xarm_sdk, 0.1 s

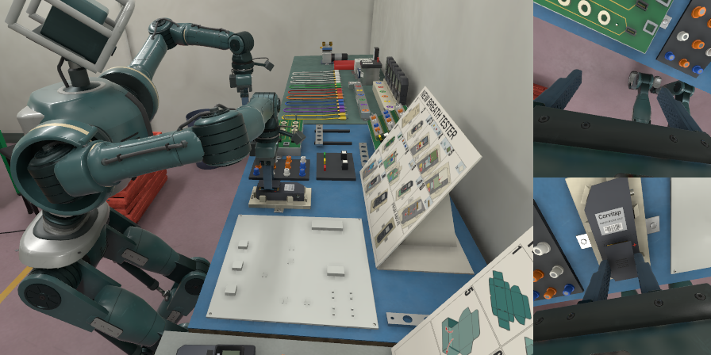R 438 20 55, 0 0 -100, -18 -98 0, 35. L 387 343 145, 0 0 -100, 0 -100 0, 110. Base. Camera 404 -881 567, 3 87 -49, 100 -6 -5
right.set_servo_cartesian([438.5, 19.6, 55.2, -179.9, -0.2, -10.1])
right.set_gripper_position(272)
left.set_servo_cartesian([387.5, 342.8, 145.1, -180.0, 0.0, 0.1])
left.set_gripper_position(850)
base.move(0.0, 0.0, 0.0)

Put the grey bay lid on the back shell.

right.set_servo_cartesian([437.8, 20.3, 51.2, -179.8, 0.0, -10.2])
right.set_gripper_position(253)
left.set_servo_cartesian([387.4, 342.7, 145.1, -180.0, 0.0, 0.1])
base.move(0.2, 0.1, 0.0)
